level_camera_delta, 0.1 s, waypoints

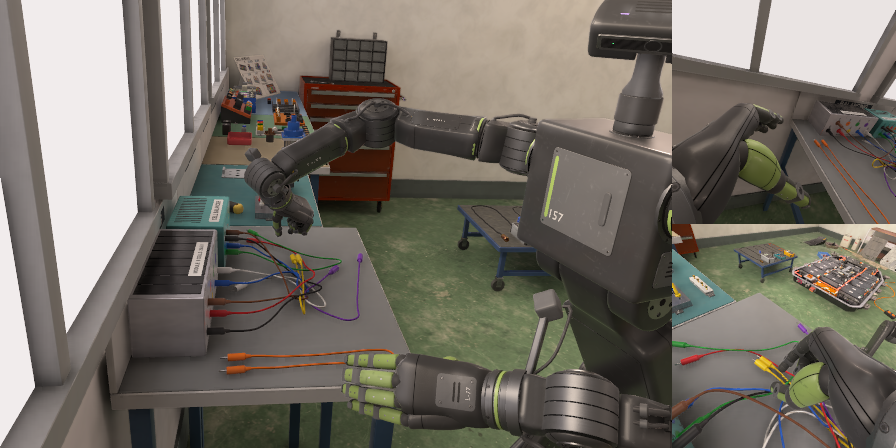R -89 488 1201, -25 89 38, 85 1 53, 6, tips 15 31 125, 15 62 125, 7 43 74, -10 40 66, -22 39 60. L 98 412 571, -30 53 79, 95 23 21, 96, tips 15 12 123, 21 -106 124, 4 -106 125, -13 -107 122, -28 -104 102. Base. Camera 602, 2 36 93, 100 -6 0

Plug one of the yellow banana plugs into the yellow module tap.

R511503542500511501501t500500499i500500500m500500500r500500500l500500500 L500500499 B500500500
